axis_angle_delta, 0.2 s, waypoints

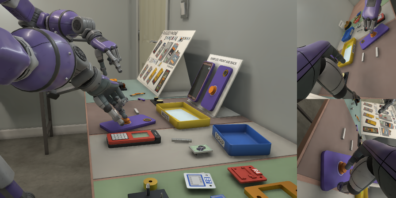R 393 -135 33, 54 -18 -82, 36 93 3, 20, tips 15 22 125, 14 72 125, 6 43 74, -10 40 66. L 412 149 122, 29 -12 -95, -41 88 -24, 57, tips 15 2 125, 15 -96 125, 6 -44 74, -10 -40 66. Base. Camera 262 -834 268, 28 93 -25, 96 -28 1

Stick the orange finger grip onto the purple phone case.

right position: 0.0 -0.1 0.4; rotation: -0.72 0.67 -0.18 0.5; gripper: 2.3; thumb: 0.0 -0.3 0.0; index: 0.1 0.2 0.1; middle: 0.0 0.0 0.0; ring: 0.0 0.0 0.0
left position: 0.0 0.0 0.0; gripper: 5.7; thumb: 0.1 0.0 0.0; middle: 0.0 0.0 0.0; ring: 0.0 0.0 -0.1
base: 0.0 0.0 0.0
